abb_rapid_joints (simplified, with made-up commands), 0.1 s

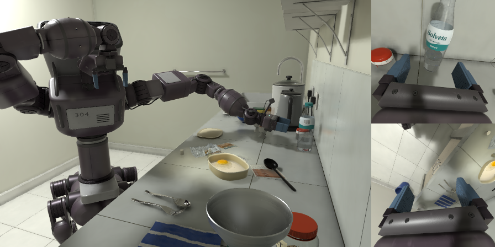R joints 150 40 -64 114 -57 96 -68, 453 71 350, 0 0 -100, 0 100 0, 94. L joints -33 83 39 86 -28 -26 -49, 550 857 112, 75 64 -17, 65 -76 0, 94. Torso joints 88. Camera 1452 -59 449, -89 38 -26, 40 92 -2
T_ROB_R: MoveAbsJ [150.0,40.4,-64.4,113.9,-56.7,96.4,-68.1], v10, fine, tool0;
T_ROB_R: g_MoveTo 94.0;
T_ROB_L: MoveAbsJ [-32.9,82.8,39.4,86.3,-27.5,-25.6,-49.3], v10, fine, tool0;
T_ROB_L: g_MoveTo 94.0;
Set_torso [87.8];

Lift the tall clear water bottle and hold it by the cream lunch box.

T_ROB_L: MoveAbsJ [-25.8,85.8,32.7,80.3,-28.9,-23.9,-46.9], v300, fine, tool0;
